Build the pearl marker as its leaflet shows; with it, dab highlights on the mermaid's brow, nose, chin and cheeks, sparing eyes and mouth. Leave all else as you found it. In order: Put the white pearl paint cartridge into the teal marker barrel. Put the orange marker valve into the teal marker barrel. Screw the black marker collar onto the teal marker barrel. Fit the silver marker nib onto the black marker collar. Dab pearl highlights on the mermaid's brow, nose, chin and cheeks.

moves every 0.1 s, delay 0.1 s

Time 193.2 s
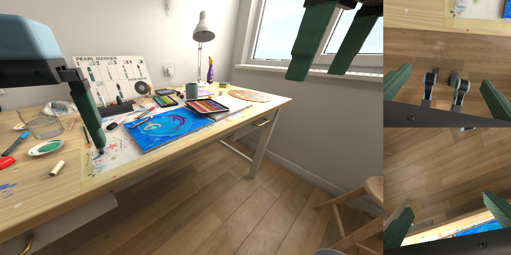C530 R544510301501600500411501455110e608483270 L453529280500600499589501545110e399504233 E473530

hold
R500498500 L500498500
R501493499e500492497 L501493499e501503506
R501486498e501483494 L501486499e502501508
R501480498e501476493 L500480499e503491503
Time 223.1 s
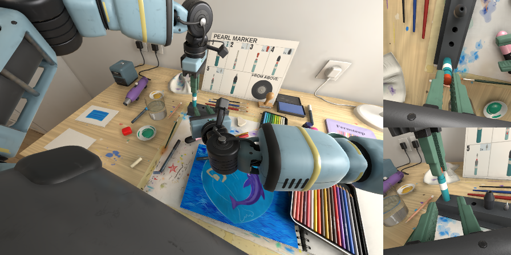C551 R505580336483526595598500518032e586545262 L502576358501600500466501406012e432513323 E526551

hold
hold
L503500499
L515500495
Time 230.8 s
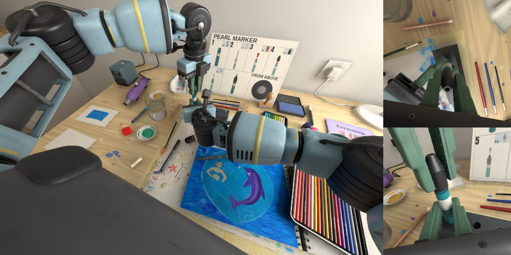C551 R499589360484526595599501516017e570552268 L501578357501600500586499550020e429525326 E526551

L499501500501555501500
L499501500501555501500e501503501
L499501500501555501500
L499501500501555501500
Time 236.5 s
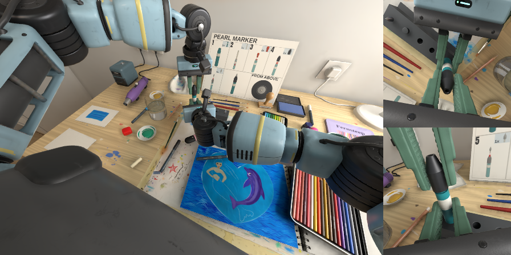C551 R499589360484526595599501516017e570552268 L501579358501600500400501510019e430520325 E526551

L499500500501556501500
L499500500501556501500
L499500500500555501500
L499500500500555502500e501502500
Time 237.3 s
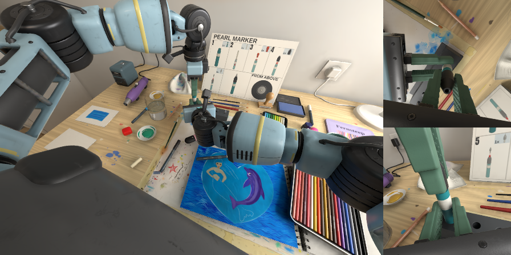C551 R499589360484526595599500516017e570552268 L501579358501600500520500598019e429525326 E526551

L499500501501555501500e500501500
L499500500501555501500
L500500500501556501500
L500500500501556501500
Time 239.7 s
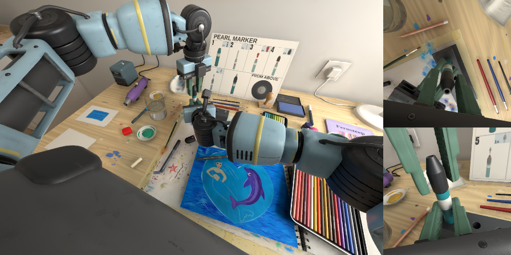C551 R499590360484526595599500516017e570553268 L501579358500600500570500571027e430525327 E526551

L500501500500444500500e501496499
L500500500500444499500
L500500500500445499500
L500499500499444500500e501493498
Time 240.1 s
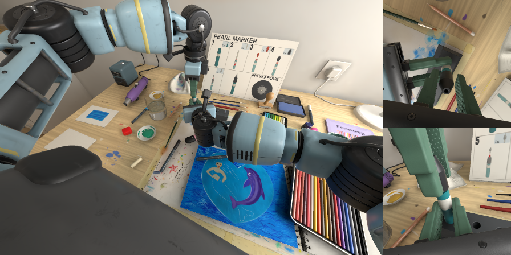C551 R499589360484526595599500516017e570552268 L501579358500600500494500600027e429523326 E526551

L500500500499444500500
L501500500500445500500
L500500500500445500500
L500500500500444500500
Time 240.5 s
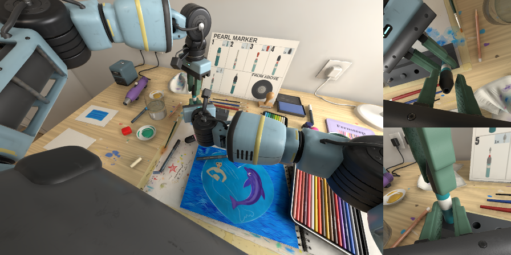C551 R499589360484526595599500516017e570552268 L501578358500600500422500563027e430521325 E526551

L500500500500444500500e501492498
L500500499499444500500
L500499500500444500500
L500500500500444500500
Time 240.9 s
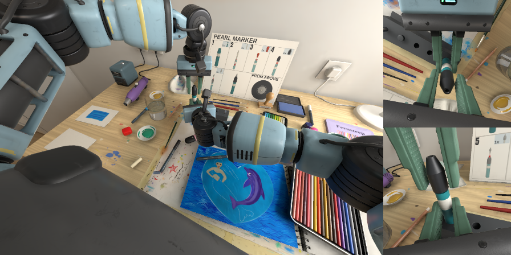C551 R499590360484526595599500516017e570552268 L501579358500600500401500485027e430519325 E526551

L500500500500444499500e501492498
L500500500499445499500
L500500500499444500500
L500500500499444500500
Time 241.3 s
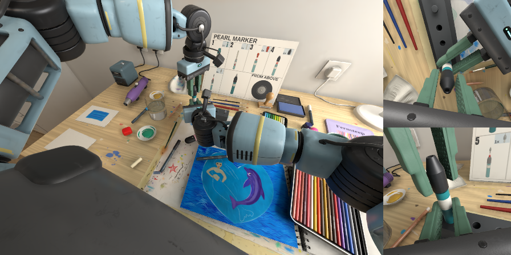C551 R499590360484526595599500516017e570552268 L501579358500600500445500416027e431516324 E526551

L500500500500445500500
L500500500500457500500
L500500500500479500500e502494498
L500500500
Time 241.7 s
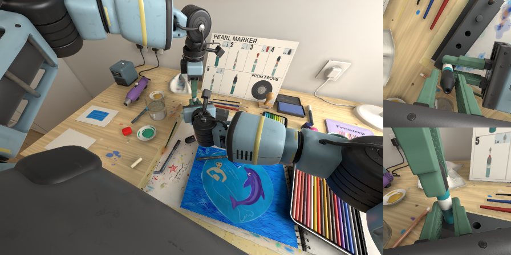C551 R499590360484526595599500516017e570552268 L501579358500600500511500401027e432513323 E526551

hold
hold
L500500500500500500473
hold
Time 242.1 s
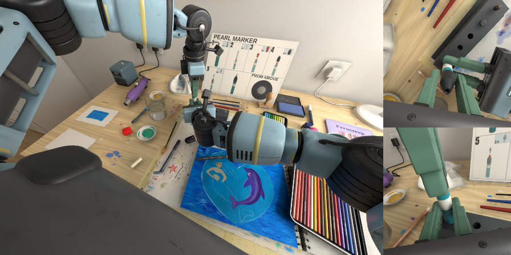C551 R499590360484526595599500516017e570552268 L501579358500600500513500401025e432513323 E526551

hold
hold
L500500500500512500500
L500500500500535500500
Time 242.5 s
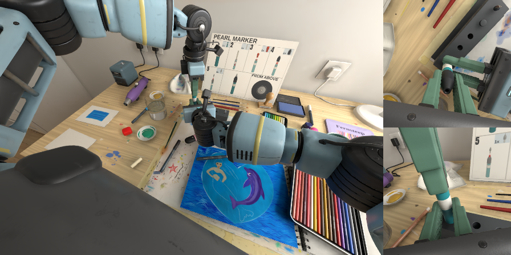C551 R499590360484526595599500516017e570552268 L501579358500600500510500401019e432513323 E526551

L500500500500550500500
L500500500500555500500
L500500500500555500500
L500500500500556500500e498505501
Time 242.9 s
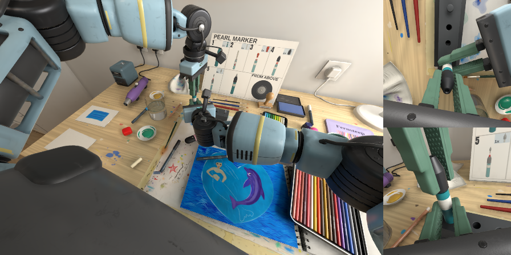C551 R499590360484526595599501516017e570552268 L501579358500600500433500425019e431517325 E526551

L499500500500556501500
L499500500501555501500
L499501500500555501500
L499501500500556501500
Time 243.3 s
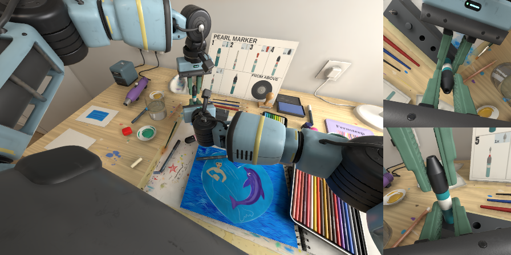C551 R499590360484526595599501516017e570552268 L501579358501600500400501499019e430520325 E526551

L499500500500556501500e501503501
L499500500500555501500
L499500500501556501500
L499501500501556501500
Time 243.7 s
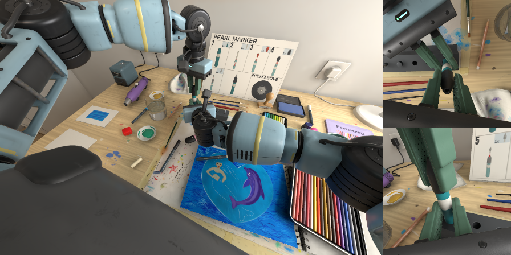C551 R499590360484526595599501516017e570552268 L501579358501600500432501574019e429522326 E526551

L499501500500556502500
L499500500501556502500e501501500
L499500500501555501500
L499500500501556501500
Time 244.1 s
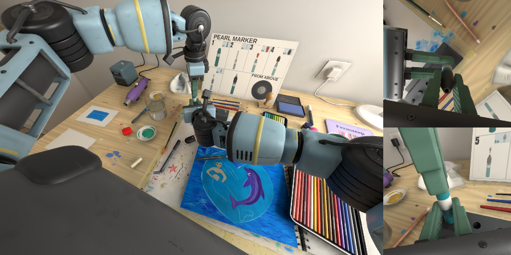C551 R499590360484526595599501516017e570553268 L501579358501600500509500600019e429524326 E526551

L499500501501556501500
L499500501501556501500
L499500501501555501500e501500500
L499500500501555501500
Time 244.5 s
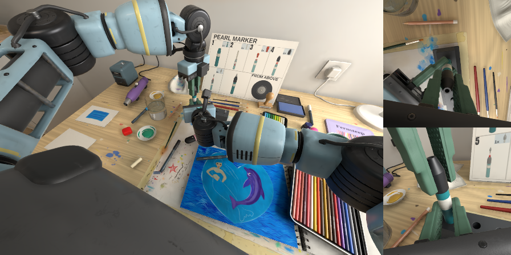C551 R499590360484526595599500516017e570552268 L501579358501600500573499568019e429526327 E526551

L499500500501555501500
L499500500501556501500
L499500501501556502500
L500500501501556502500
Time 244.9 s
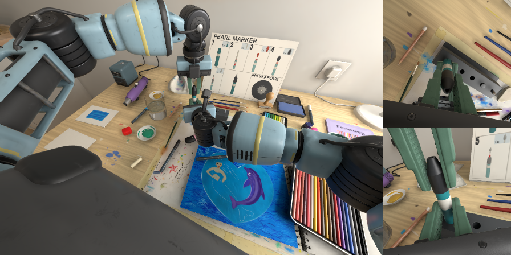C551 R499589360484526595599500516017e570552268 L501579358501600500600499492019e429527327 E526551

L500500500501556501500e503500501
L499501500501555501500
L499500500501543501510
L499500500500521501508
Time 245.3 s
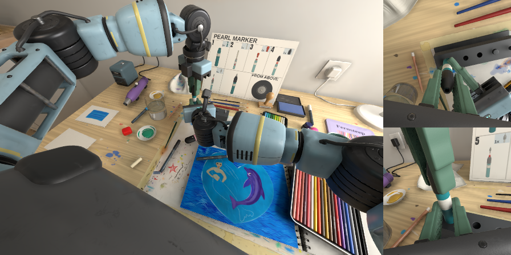C551 R499589360484526595599500516017e570552268 L501579358501600500558500419022e429528327 E526551

hold
L501500500
L501500500500487500500
L500500500500465500500
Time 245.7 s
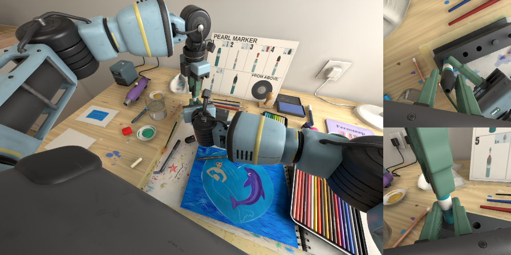C551 R499589360484526595599500516017e570552268 L501579358500600500560500420027e429529327 E526551

L500500500500450500500e501495500
L500500500500446500500
L500500500500445500500
L500500500499444500500
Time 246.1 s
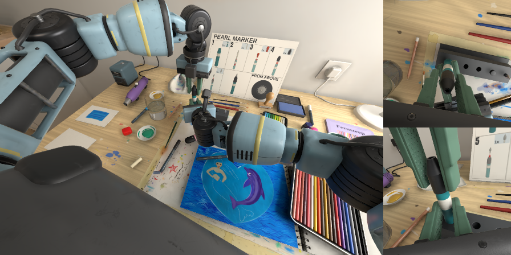C551 R499589360484526595599500516017e570552268 L501579358500600500597500475027e429527327 E526551

L500500500499444499500e501494499
L500500500500444499500
L500499500500444500500
L500500500499444500500
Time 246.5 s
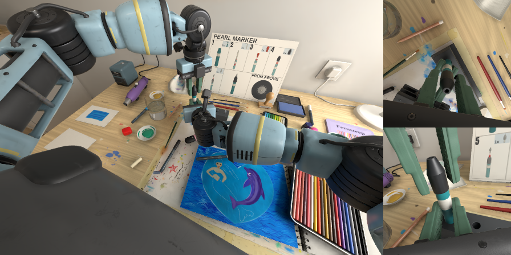C551 R499589360484526595599500516017e570552268 L501579358500600500577500564027e429525327 E526551

L500500500500444500500
L500500500500444500500e500496499
L500500500500445500500
L500500500500445499500
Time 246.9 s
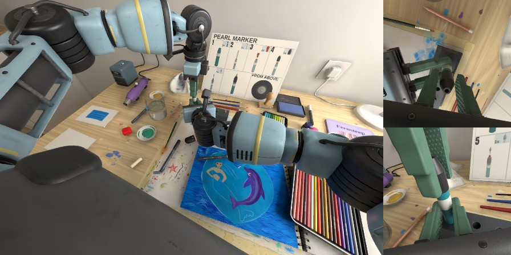C551 R499589360484526595599500516017e570552268 L501579358500600500505500600027e430524326 E526551

L500500500500444499500e501493499
L500500500499444500500
L500500500499445500500
L500500500500444500500
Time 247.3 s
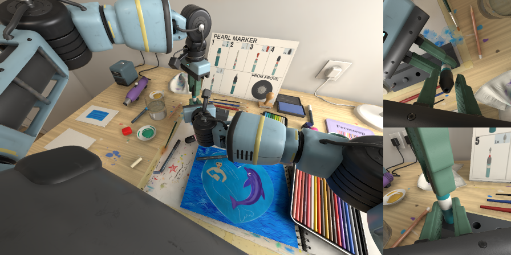C551 R499589360484526595599500516017e570552268 L501579358500600500437500577027e430522326 E526551

L500500500500445500500
L500500499500445500500e501492498
L500500500500444500500
L501499500500444499500
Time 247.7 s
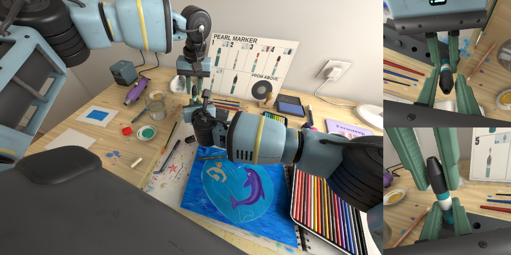C551 R499589360484526595599500516017e570552268 L501579358500600500400500494027e430519325 E526551

L500501500499445500500
L499500500499445500500e502493498
L500500500499444500500
L500499500500444500500
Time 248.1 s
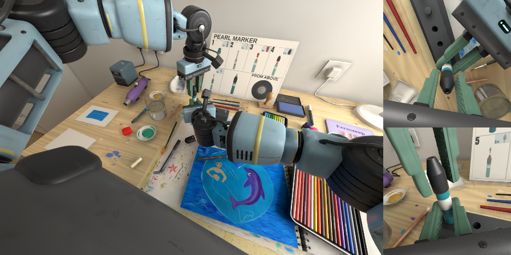C551 R499589360484526595599500516017e570552268 L501579358500600500437500423027e431517324 E526551

L500499500500445500500
L500500500500444500500e502491497
L500501500499457500500
L500500500500479500500
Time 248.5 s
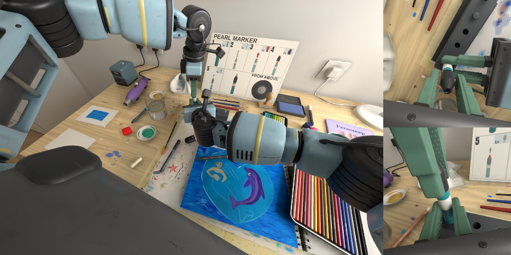C551 R499589360484526595599500516017e570552268 L501579358500600500508500400027e432514323 E526551

hold
hold
L500500500500500500473
hold
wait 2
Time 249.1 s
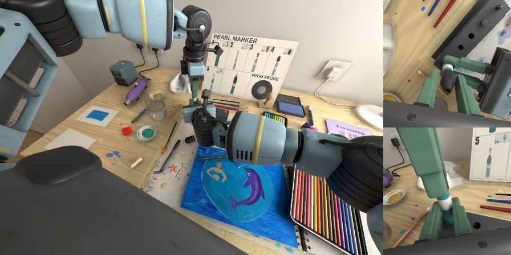C551 R499589360484526595599500516017e570552268 L501579358500600500513500401027e432514323 E526551

hold
hold
hold
hold
L500500500500512500500
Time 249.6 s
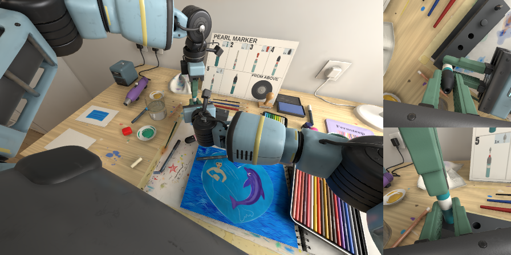C551 R499589360484526595599500516017e570552268 L501579358500600500513500401020e432514323 E526551

L500500500500532500500
L500500500500546500500
L500500500500550500500
L500500500500551500500
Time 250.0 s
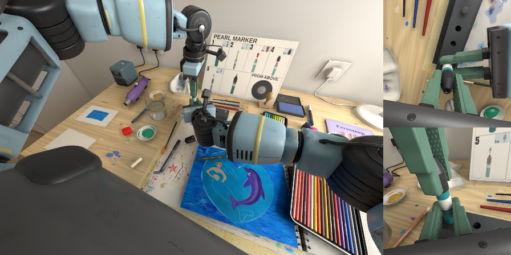C551 R499589360484526595599500516017e570552268 L501579358500600500455500411019e431516324 E526551

L500500500500551500500e499504501
L500500500500551500500
L500500499500552501500
L500500499500551501500
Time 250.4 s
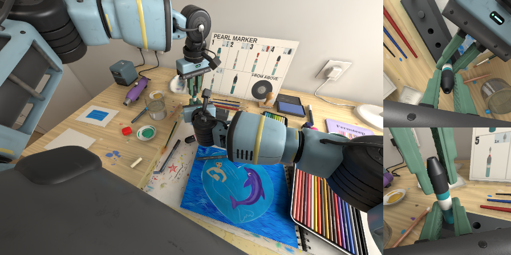C551 R499589360484526595599501516017e570552268 L501579358500600501406500467019e430519325 E526551

L500500499500551501500
L499500500500551501500e500504501
L499500500500551501500
L499500500500551501500
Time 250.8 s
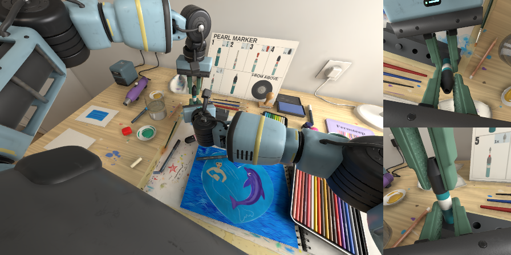C551 R499589360484526595599501516017e570552268 L501579358501600501409501541019e429521326 E526551

L499500500500552501500
L499500500500541501500e500501500
L499500500500520501500
hold
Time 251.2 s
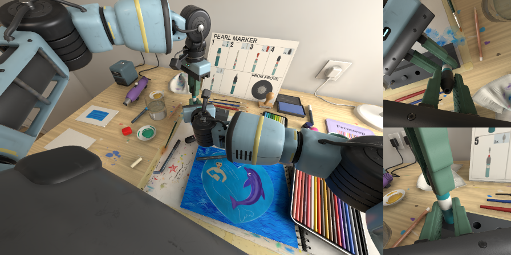C551 R499589360485526596599500515017e569552268 L501579358501600500444501583019e430522326 E526551

hold
L500500500501501501510
L500500500501501501509
hold
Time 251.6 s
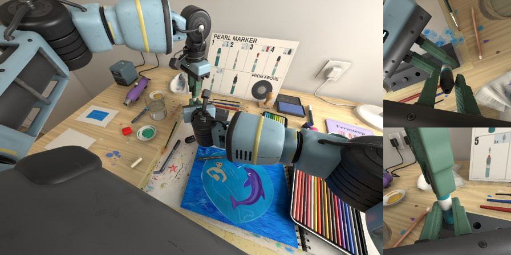C551 R499589360484526595599500516017e570552268 L501579358500600500444500583028e430522326 E526551

L500500500
L500500500500497500500
L500499500500479500500
L500498500500461499500
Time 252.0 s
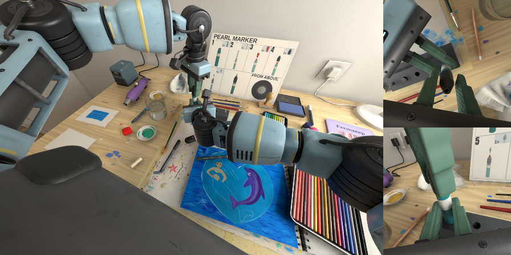C551 R499589360484526595599500516017e570552268 L501579358500600500434499575028e430522326 E526551

L500498500500453499500
L500499500499451500500e501493498
L500499500499450500500
L501498500500451500500
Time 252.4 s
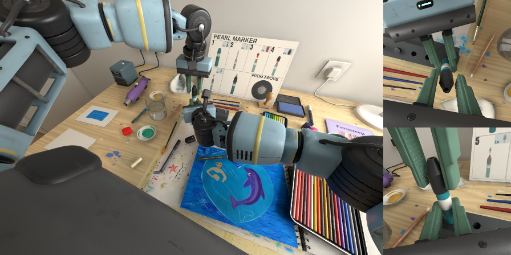C551 R499590360484526595599500516017e570553268 L501579358500600500402500522028e430521325 E526551

L500499500500451500500
L500498500500451500500
L500498500499450500500e501492497
L503498499499454500500
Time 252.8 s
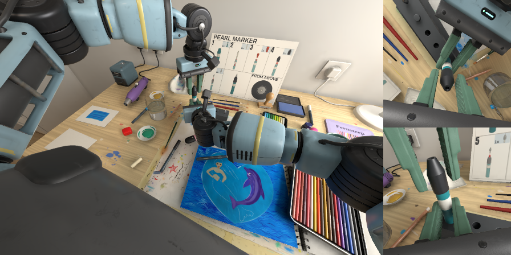C551 R499590360484526595599500516017e570552268 L501578358500600500418500442028e431517325 E526551

L516499495500471500500
L531500489500488500497
L539505486500492500500
L539508487500488500497
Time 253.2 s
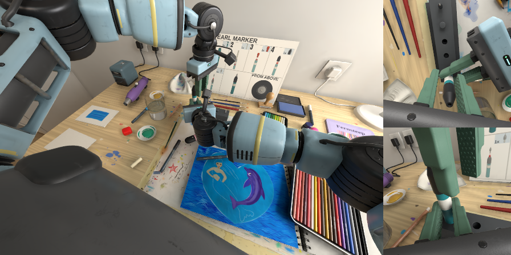C551 R499589360484526595599500516017e570552268 L512578354500600500439500420025e440516324 E526551

L537511487500485500500
L537513486500485500500
L538513487500485499500
L536512488500486499500
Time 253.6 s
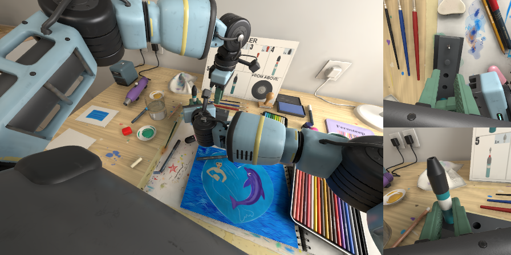C551 R499589360484526595599500516017e570552268 L529583348500600500459500409024e456519322 E526551

L521507492500491500497
L507502497500497500497
hold
hold
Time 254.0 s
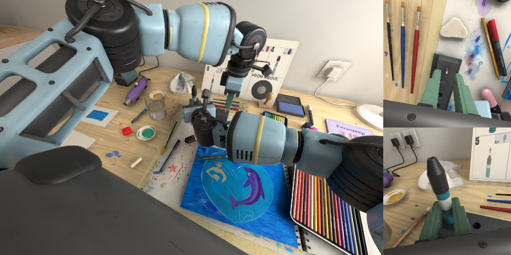C551 R499589360484526595599500516017e570552268 L534585345500600500466500406021e461520320 E526551

L500515500
L500528500
L499524500
L500512500
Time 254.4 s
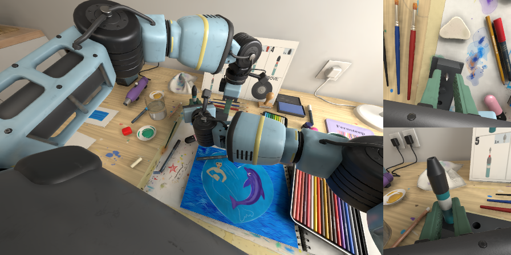C551 R499589360484526595599500516017e570552268 L534593345500600499466499406021e461523321 E526551

hold
hold
L500500500501501500479
hold
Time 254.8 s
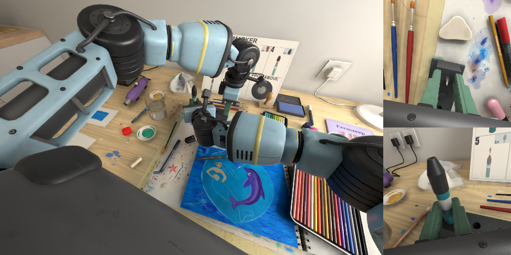C551 R499589360484526595599500516017e570552268 L534594345500600500466500406013e461525321 E526551

L500500500500500500500
hold
hold
hold
L500478500
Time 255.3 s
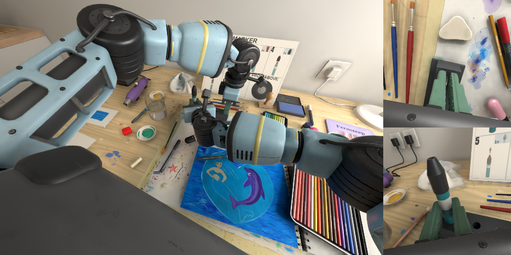C551 R499589360484526595599500516017e570552268 L534594345500600500466500406007e461525321 E526551

L497457500e497477496
L486455504e485473497
L473468509
L467474512
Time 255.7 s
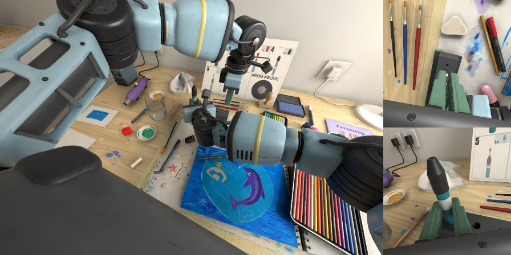C551 R499589360484526595599500516017e570552268 L530579347500600500466501406007e455515321 E526551

L467474511
L467473511
L467475511
L466484511
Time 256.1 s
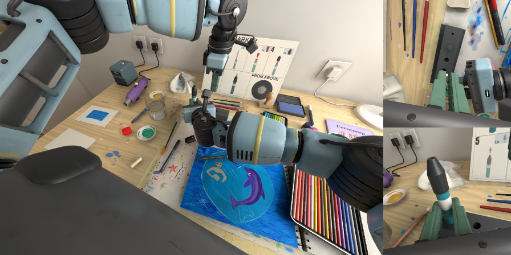C551 R499589360484526595599500516017e570552268 L517569352500600500466500406007e445511322 E526551

L467492511
L475498509
L486501505
L494501502
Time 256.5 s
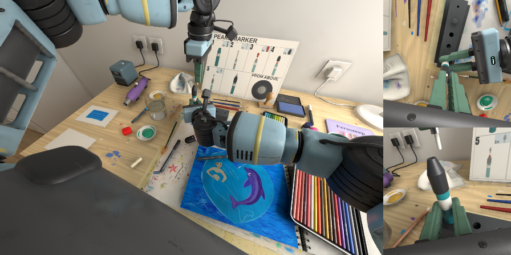C551 R499589360484526595599500516017e570552268 L504564356500600500466500406007e433510322 E526551

hold
hold
hold
L499501502
L498504502
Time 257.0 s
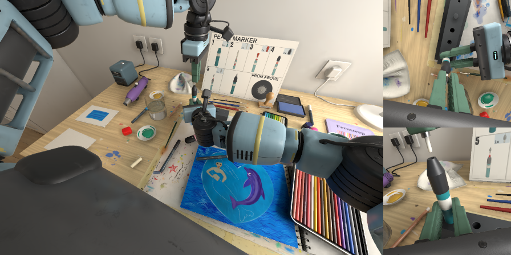C551 R499589360484526595599500516017e570552268 L503565357500600500466500406007e432510322 E526551

L499508502
L500512500
L500513500
L500512500
